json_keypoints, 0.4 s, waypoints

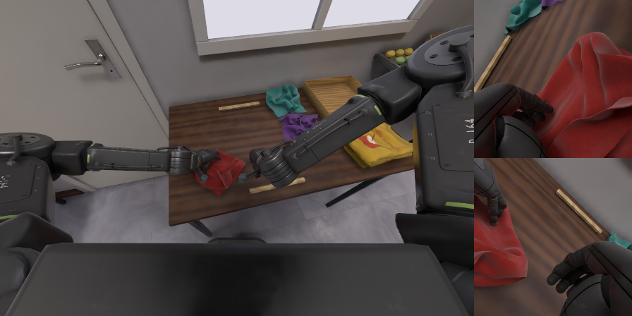R 382 -61 857, 0 0 -100, 99 17 0, 46, tips 13 10 105, 17 69 105, 3 69 105, -10 69 102, -23 71 92. L 432 104 772, 2 -1 -100, -84 53 -2, 81, tips 13 10 103, 18 -89 104, 4 -89 105, -11 -90 102, -23 -87 86. Base. Head 0 58. Camera 122 0 1338, 53 0 -85, 0 -100 0
{"right": {"points": [382.0, -60.8, 977.2, 349.4, -67.0, 857.2, 414.8, -55.7, 857.2], "thumb": [12.8, 9.7, 104.5], "index": [17.4, 68.8, 105.3], "middle": [3.2, 68.5, 105.0], "ring": [-10.4, 69.3, 101.9], "little": [-22.8, 71.1, 92.1]}, "left": {"points": [430.0, 105.4, 892.4, 390.0, 131.3, 771.3, 475.0, 77.5, 773.5], "thumb": [12.9, 9.9, 103.4], "index": [18.0, -89.0, 104.3], "middle": [3.9, -89.1, 105.2], "ring": [-10.6, -90.1, 102.3], "little": [-23.2, -86.9, 86.3]}, "base": [0.0, 0.0, 0.000], "head": [0.002, 1.011]}

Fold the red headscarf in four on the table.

{"right": {"points": [384.1, -60.7, 977.5, 349.6, -67.2, 858.0, 415.3, -55.7, 857.0], "thumb": [13.0, 9.2, 104.6], "index": [17.4, 69.3, 105.3], "ring": [-11.0, 68.5, 102.1], "little": [-22.8, 71.2, 92.1]}, "left": {"points": [424.5, 108.7, 890.4, 384.1, 135.4, 769.6, 468.9, 81.4, 771.2], "thumb": [13.1, 9.9, 103.4], "index": [17.9, -88.8, 104.7], "middle": [3.1, -85.4, 105.9], "ring": [-10.5, -90.2, 101.7], "little": [-23.4, -88.2, 86.0]}, "base": [0.3, 0.3, 0.000], "head": [0.003, 1.010]}
